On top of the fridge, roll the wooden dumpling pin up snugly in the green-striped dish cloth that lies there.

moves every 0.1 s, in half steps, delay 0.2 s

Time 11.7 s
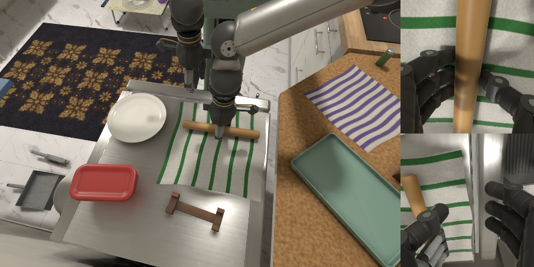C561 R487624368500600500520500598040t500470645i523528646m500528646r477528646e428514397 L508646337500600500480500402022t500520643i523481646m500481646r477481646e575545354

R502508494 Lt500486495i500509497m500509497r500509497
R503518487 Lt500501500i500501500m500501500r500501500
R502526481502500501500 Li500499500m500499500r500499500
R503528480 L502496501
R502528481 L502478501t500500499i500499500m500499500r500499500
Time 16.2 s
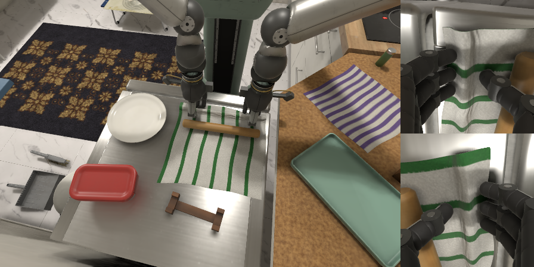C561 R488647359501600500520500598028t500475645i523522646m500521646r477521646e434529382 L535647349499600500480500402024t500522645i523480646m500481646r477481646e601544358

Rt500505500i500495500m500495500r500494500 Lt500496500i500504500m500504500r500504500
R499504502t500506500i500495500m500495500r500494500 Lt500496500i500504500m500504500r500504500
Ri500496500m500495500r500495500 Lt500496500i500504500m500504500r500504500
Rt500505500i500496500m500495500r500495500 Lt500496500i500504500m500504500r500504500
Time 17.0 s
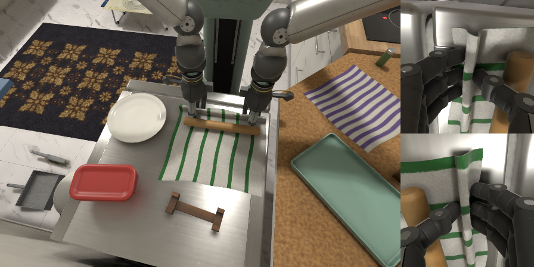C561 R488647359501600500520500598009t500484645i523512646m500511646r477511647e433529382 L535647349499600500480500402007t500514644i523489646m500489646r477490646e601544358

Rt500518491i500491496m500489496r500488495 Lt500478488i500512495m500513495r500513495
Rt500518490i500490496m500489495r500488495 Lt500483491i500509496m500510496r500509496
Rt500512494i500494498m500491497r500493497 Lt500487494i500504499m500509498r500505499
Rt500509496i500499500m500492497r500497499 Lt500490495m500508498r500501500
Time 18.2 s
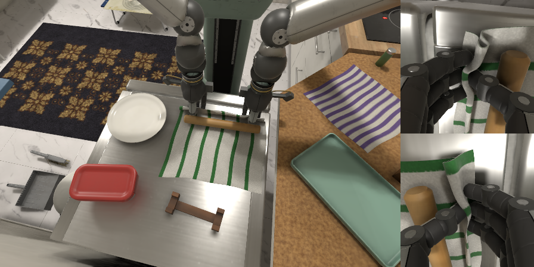C561 R489648359501600501520499598000t500491643i523506645m500509646r477504646e433529382 L535647349500600501480501402000t500509643i523496645m500491646r477496645e601544357

Ri500502501m500497500r500501501
Rt500499501m500498500 Lt500499500
Lt500500501m500502500r500499500
Li500498500
R499500502t500501500m500497500 L502500501t500499500i500499501
R499488502t500503499i500499500m500496499r500498499 L502490501t500497499i500501500m500503500r500501500
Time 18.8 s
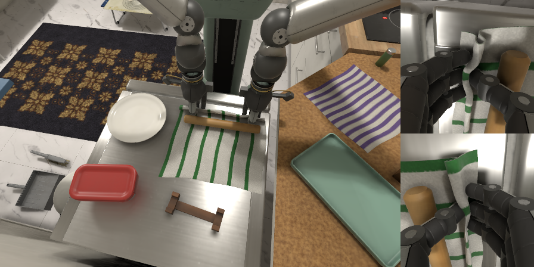C561 R489647359501600501520499598001t500490644i523508646m500508646r477505646e433529382 L535647349500600501480501402001t500510644i523494646m500491646r477494646e601544357

R498474499t500504498 L500476497m500504499
R496468492 L498468493t500496498
R495470483i500499500 L497470488
R494476475 L495476481
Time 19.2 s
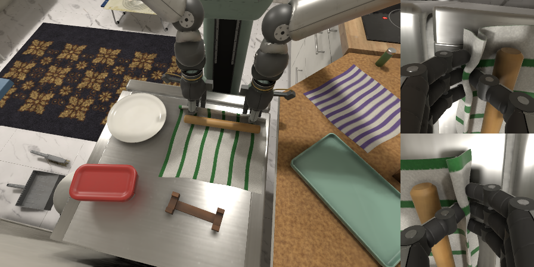C561 R488644358501600501520499598000t500490644i523507646m500508647r477504646e433527383 L535643348500600501480501402001t500510644i523494646m500491647r477494646e602542358

R493482471 L494480472
R492486468 L494486469
R493490467499498502500 L494490469
R493494467e503512490 L494494469
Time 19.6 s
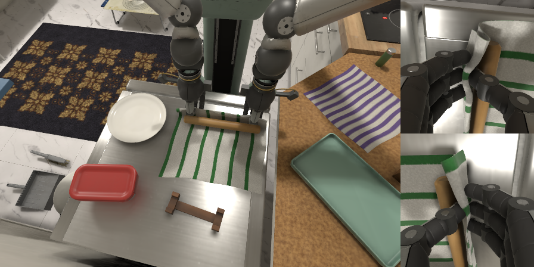C561 R487639352501600501521499598000t500491644i523506646m500508647r477504646e432525385 L533639343500600501479501402001t500509644i523494646m500491647r477495646e601540359

R492498468e496522486 L494498469
R491502467 L492502468
R492504465 L492504468
R494506472 L496508473
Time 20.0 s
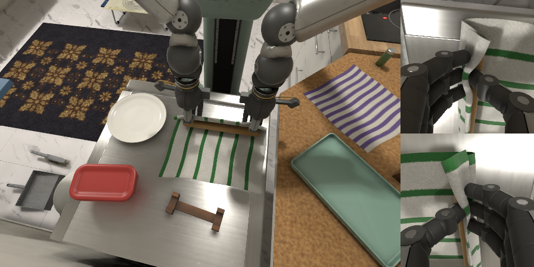C561 R485638344500600501520499598000t500491644i523506646m500508647r477504646e433527383 L532638336500600501480501402001t500509644i523494646m500491647r477495646e598540358

R497508482 L498508480
R496506492 L499504492
L500502500m500505499
hold
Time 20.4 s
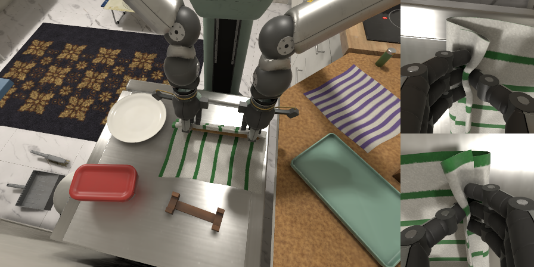C561 R484640339500600501520499598000t500491644i523506646m500508647r477504646e434530381 L531639330500600501479501402001t500509644i523494646m500491647r477495646e595541357

hold
R500500500488500503500t500503499 L502502501488500503500m500504499
R500500500475500506500t500500499i500502500m500499499r500502500 L500502500473500504500t500499499i500498500m500501499r500498500
R502498501471500505500t500495501i500507501m500504500r500508501 L502502501471500505500t500504501i500493501m500495500r500493501e519492508
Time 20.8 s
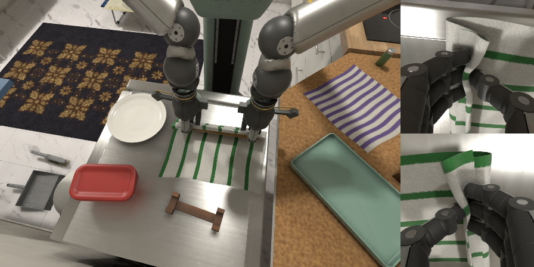C561 R484640338500600499520501598000t500491644i523506646m500508647r477504646e434530381 L531639330499600499479499402000t500510644i523494646m500492647r477495646e595541357

R500498500471502505500t500492501i500509501m500508500r500511501 L500502500469500506500t500507501i500490501m500492500r500490501
R498496499471502505500t500492501i500508501m500508500r500510501 L500500500471500507500t500507501m500491501r500490501
R500496500471500505500i500506501e501500498 L500498500471500507500i500493501m500492501r500491501
R502498501469500506500t500497500i500505500m500504500r500504500e501510493 L500498503469500506500t500503500i500495501m500493501r500492501
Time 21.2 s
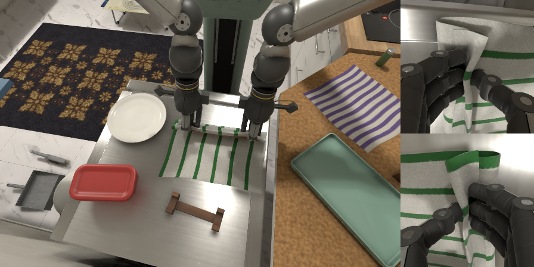C561 R484640337496597478520523595008t500486644i523512646m500512647r477511646e433528383 L531639329495597478480477405008t500514645i523489646m500489646r477490646e599540359

R500498503472500506500t500499500i500504500m500502500 L499500504472500506500i500495501
R498500493483500505500i500504501m500501500r500502500 L498502496483500505500r500494501
R495504481 L495504483m500496501
R494506472 L494508472
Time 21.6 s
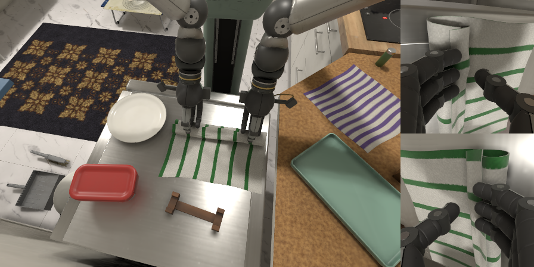C561 R484639337492590458518543589016t500482645i523516646m500516646r477516646e434528383 L530638328491591459481458411016t500518645i523485646m500484646r477484646e602539359

R493506467498500499500m500499500 L492510468
R494504469496500499500r500500501 L492508468
R493502477490500502500r500499500 L493508471497500500500m500498502r500497502
R496498486481500505500 L495504481486500502500
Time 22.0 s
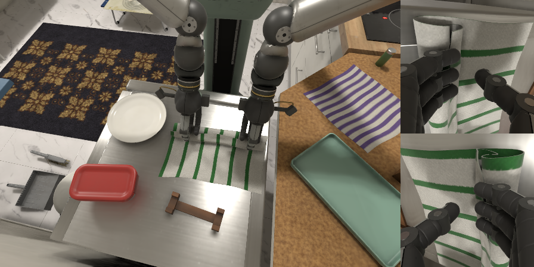C561 R482640330492590457518544588016t500482645i523516646m500516646r477516646e434530381 L529639321491590458482457412017t500518645i523483647m500483646r477483646e601541359

R498496496471500505500 L498500490473500504500m500499501e496498499
R500496500467500507500m500501501 L500498497468500508500i500500501m500500501r500499501e496500499
R500500503511500499500i500501500 L497494495497500500500i500500501m500500499r500499500
Rm500501500 Li500501500
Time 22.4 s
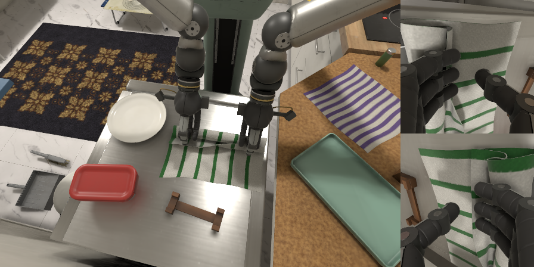C561 R482639327489581443516558580015t500482645i523516647m500515646r477515646e436530380 L528639318490588454482453413017t500518645i523483647m500483647r477483647e600542358

Ri500501500m500501500r500502500 Lr500500499
Ri500499500 L499496504499500502500r500501499
Rr500501500
Lm500501500r500501500
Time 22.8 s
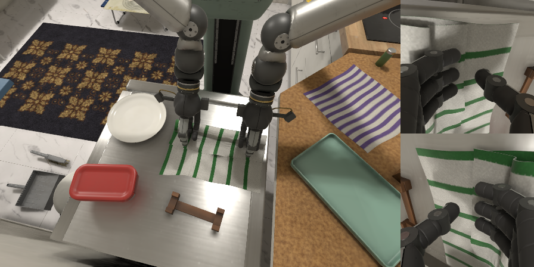C561 R482640327490586450517551584016t500482645i523517647m500516647r477515646e435531381 L528639317490588454482453414017t500518645i523484647m500483646r477483647e600542358

hold
hold
hold
hold
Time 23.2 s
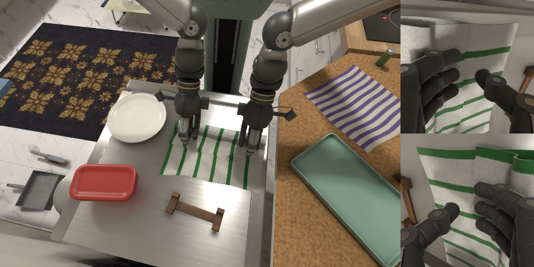C561 R482640327490586450517551584016t500482645i523516647m500516647r477516646e435530381 L528639317490588453482452414016t500518645i523484647m500484646r477484646e601542358

hold
hold
hold
hold
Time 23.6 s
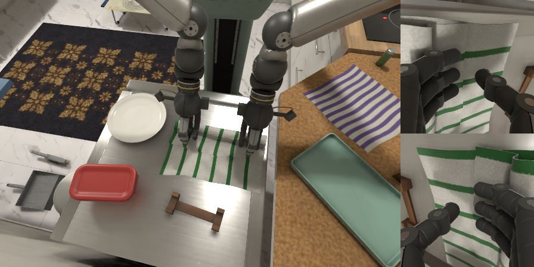C561 R482640327490586450517551584016t500482645i523516647m500516647r477516646e435530381 L528639317490588453482452414016t500518645i523484647m500484646r477484647e601542358

R507478511503500500500 L500478513
R514460521506502499500 L500462523503500500500
R517470527507502498500 L500470528504500498500
R516492525507502498500 L500496528504500498500
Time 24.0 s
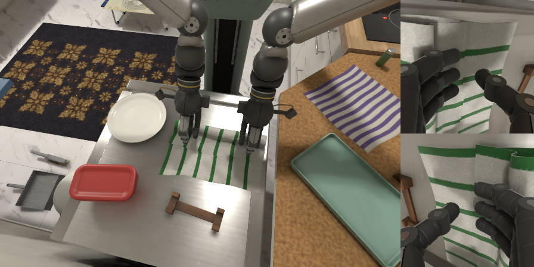C561 R483637328490587451517550585016t500482645i523516647m500516647r477516646e435529381 L528636318490588454482453414016t500518645i523484647m500484646r477484647e601541359

R514508521507502498500 L497510526
R513516518507500498500 L498516524503500500500
R509518515506500499500 L499518517
R503520505 L499520507
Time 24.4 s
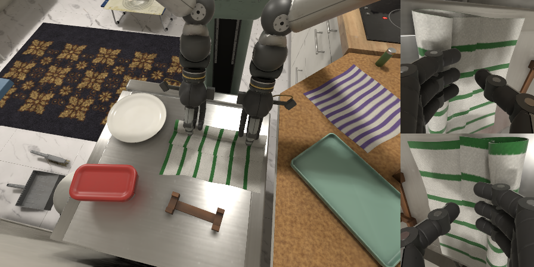C561 R486636333491589456519545587016t500482645i523516647m500516647r477516646e436527382 L528635324490589456482455413016t500518645i523484647m500484646r477484647e601539359

R498514493e505508494 L498514496
R495506483 L497506485
R495502478 L495506478m500499501
R494502475 L493506474m500498501r500498501
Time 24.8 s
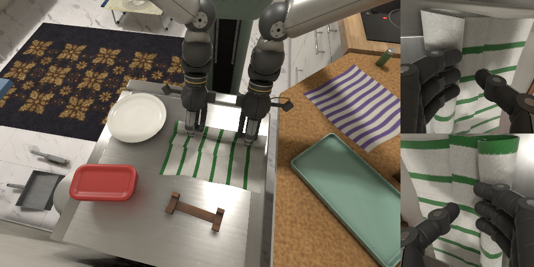C561 R487640333491590457519544588016t500482645i523516647m500516647r477516646e437529380 L528639324490589456482455412015t500518645i523486646m500485646r477485646e600541358

R493502474497500500500 L496506473i500497501e493504497
R495500478493500499500 L498504478494502501500
R497496488485500503500 L497500488485502503500i500496501m500497501r500498501
R498494496478500505500 L498496496476500504500
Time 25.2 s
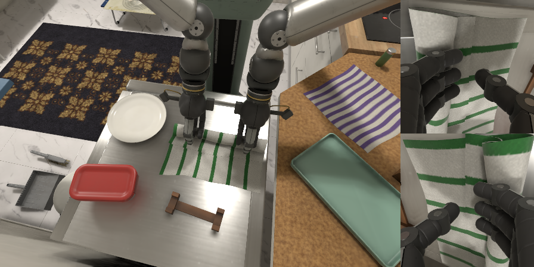C561 R485640327491589456519545587016t500482645i523516647m500516647r477516646e437531380 L526639318490589456482455412015t500518645i523486646m500485646r477485646e599542358

R500494500472500506500 L500496500472500506500i500496501
R499494502472502506500 L500496500471500507500r500498500
R499494502472502506500 L502496501472500506500
R499494502472500506500r500500501e546502488 L502496501472500506500m500498500
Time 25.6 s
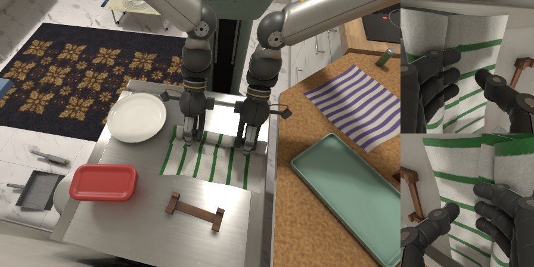C561 R485639325488580442517559579016t500482645i523516647m500516647r477516646e440531379 L526638317487580442483440422016t500518645i523484647m500484647r477484647e599542357

R500496503472500506500 L500498500472500506500m500498500
R500496503474500507500 L502498501472500506500
R499496502477500507500 L500498503475500506500
R500496500481500505500 L500498503479500504500
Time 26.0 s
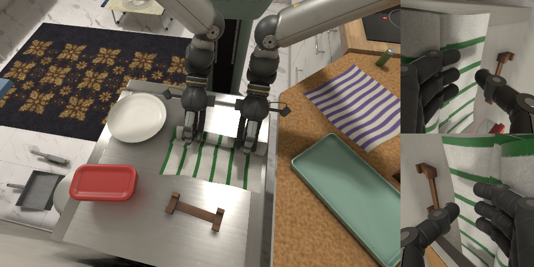C561 R485638325484566427514575565015t500482645i523516647m500516647r477516647e449531376 L526637316484566427486425435016t500518645i523484647m500484647r477484647e597544356

R500498503489502501500 L499500502488500503500
R500500503i500501500
Rm500501500r500500499
L500502503i500498501
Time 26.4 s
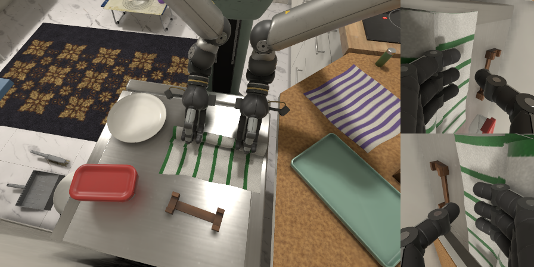C561 R485637325483557420513582556015t500482645i523515647m500515647r477516647e459533374 L526636316482557420489418444017t500518645i523484647m500484646r477484647e593546355

Li500499500r500499501e493498499
hold
hold
Ri500502500
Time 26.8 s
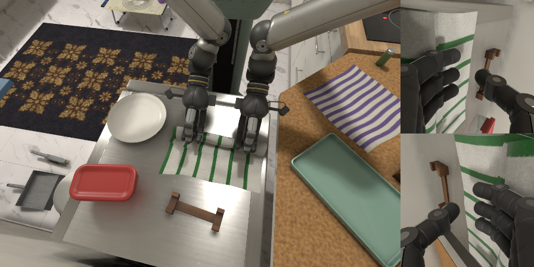C561 R485637325483557420513582556015t500482645i523515646m500515646r477515646e459533374 L526636316482557420489418444017t500518645i523484647m500484646r477484647e592545355

Lm500498501r500499500
R498500499i500502501m500502501r500501501 L500502497
R496500489497500500500 L499502489498500499500
R495502481i500502501 L497504482
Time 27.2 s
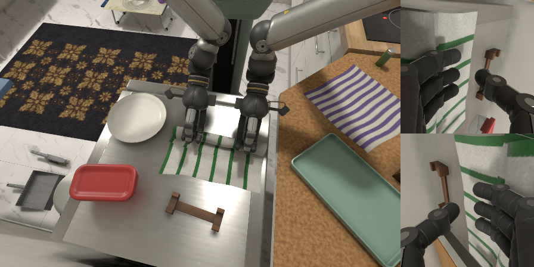C561 R485637325482557420513582556015t500482645i523515646m500515646r477515646e459533374 L526636316482557420489418444016t500518645i523484646m500484647r477484647e592545355

R493504474r500501500 L494504475r500499500
R493504471r500501500 L494504472i500498501
R494504472i500502500 L495504471
R494502472e470518496 L496504473
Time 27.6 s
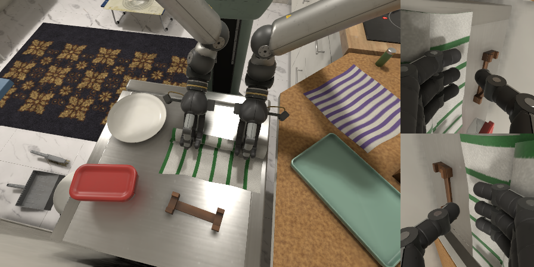C561 R484637320482557419513582555016t500482645i523516647m500516647r477516647e457534374 L525636311482556419488417445016t500518645i523484646m500484647r477484647e593546355

R494502475e465522495 L495504478
R496492486504500498500e456512501 L497504485r500500499
R502472504518500497500e436494513 L499502492
R505464517528498494500i500500501m500499499r500499500e430486523 L500502500
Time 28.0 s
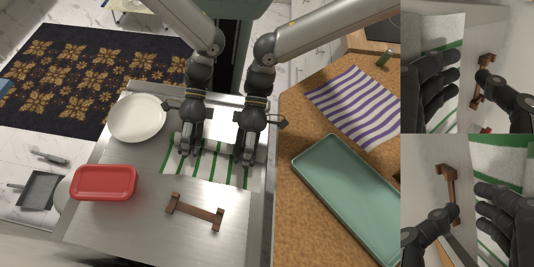C561 R483638314482557420513582556017t500482645i523516647m500517647r477517647e451537373 L523637305482556419489417445016t500518645i523484647m500484647r477484647e595547355

R507476521532498492500i500499500 Li500499500r500499500
R509492520532500492500
R509502517532500492500 Lr500499501
R507508516533498493500
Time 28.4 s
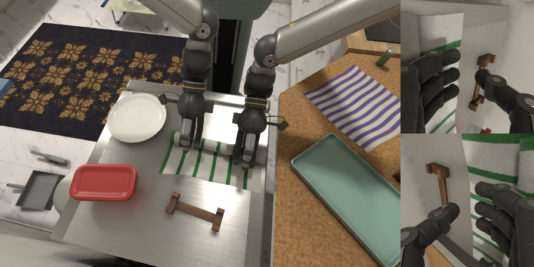C561 R484633318486574434516568572016t500482645i523517647m500516646r477516647e439534377 L523637305482556419488417445016t500518645i523484647m500484647r477484646e595547355

R507510516533498493500 Li500499500m500498500r500499501
R506508515526500493500
R504502508514500496500
Lm500498500
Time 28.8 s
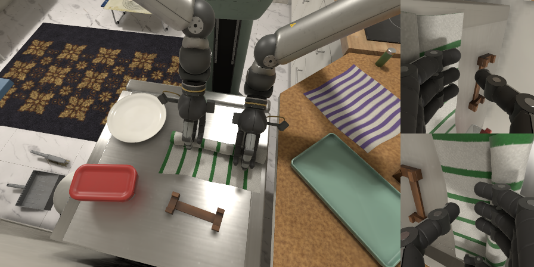C561 R486635322490588454519547586016t500482645i523517647m500516646r477516647e434535379 L523637305482557419488417445016t500518645i523484647m500484647r477484647e595547355

Li500499500
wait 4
R499498502 Lm500497501
hold
hold
hold
R501512506500504500500
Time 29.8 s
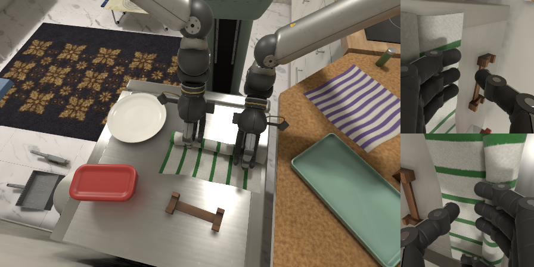C561 R486636322491590457519544588016t500482645i523517647m500516646r477516647e433535379 L523637305482556419488417445016t500518645i523484647m500484647r477484647e595547355

R501524508500508500500 L500498503i500498500
R498520496 L499482502507500498500
R494508482 L500466500515500497500r500501500
R491504473 L497468500518500497500i500501500m500500499
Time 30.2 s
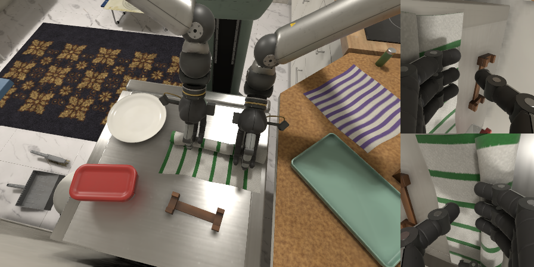C561 R486639323490590458522543587016t500482645i523516647m500516646r477516647e434537378 L523637305483557420488418444017t500518645i523484647m500483647r477484647e595547355

R491502470497500500500 L496486502518502497500m500501500e504480508
R494500475488500503500 L497496500517502495500m500502500
R497496488477500507500 L498498499519502495500
R498494496468502508500e519494495 L496498499519502495500
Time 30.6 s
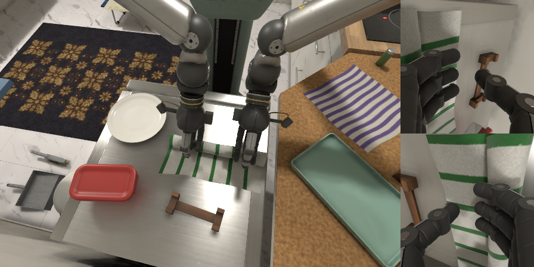C561 R484640316489589456522545586015t500482645i523516647m500516646r477516647e434539377 L523632305484568429485427434018t500518645i523483647m500483647r477484647e597541357

R500494500465502508500m500501501 L497500500518502497500
R500494503465500508500r500501500 L497502500518500497500r500499500
R500494503464500510500 L498504499519500495500
R499496502464500510500 L496504499519502495500
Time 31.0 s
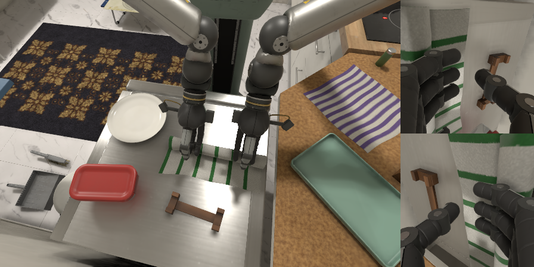C561 R483638314484576437519565574015t500482645i523516646m500515646r477515647e438538376 L522632304485578439482437424016t500518645i523484647m500484647r477485647e597540358

R497496500467500509500 L496504499519502495500
R496500486478500505500 L497504500519500495500
R493502474e507510495 L497504500517500495500
R490504471m500502500r500502500 L496502499510502498500
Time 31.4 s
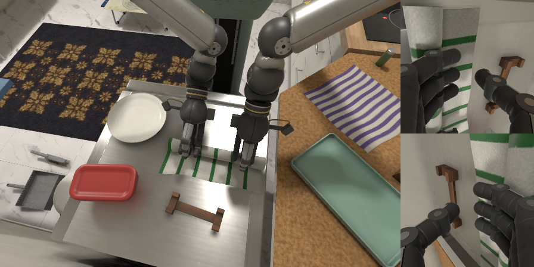C561 R483637313480558421514582556015t500482645i523516647m500515647r477515646e447540373 L521634304488587452479450416016t500518645i523484647m500484647r477484647e595540357

R492504475 L497500500
R496502486
hold
Ri500502500
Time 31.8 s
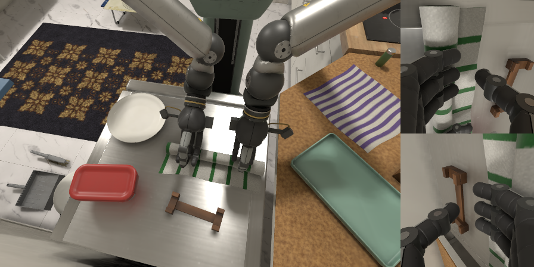C561 R482637307480557420514582555015t500482645i523515646m500516646r477516646e447541372 L521635304489590457478456413016t500518645i523484647m500484647r477484647e594541357

Rr500502501
hold
Ri500502501
hold
Rm500502501 L500498500
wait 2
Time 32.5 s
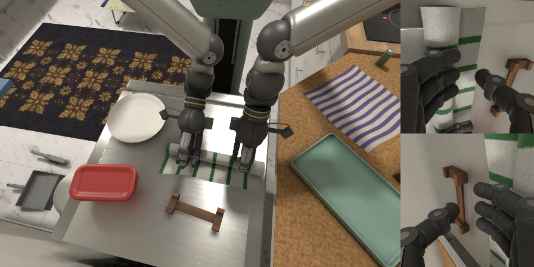C561 R482637307480557420514582555016t500482645i523516647m500516646r477517647e446541372 L521635304489590457478456413016t500518645i523484647m500484647r477484647e594541357

Rm500501500r500501500
Rr500500499
Rr500499500 L500506503
Rm500501500 L499520504500498500500
R499490502503500500500i500501500 L498522499
R498470499510500498500r500501500 L496512486
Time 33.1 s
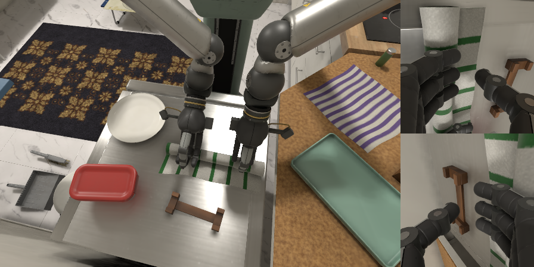C561 R482637307480557420514582555016t500482645i523516647m500516647r477516646e446541372 L521635304489590457478456413016t500518645i523484647m500484647r477484647e594541357

R497464497514500496500 L495506478
R497478497515500494500i500499500m500499500 L493506471m500499500
R499492494517500495500r500499500 L493504474494500501500
R499498494517500495500r500499500 L495500481488500503500m500498500
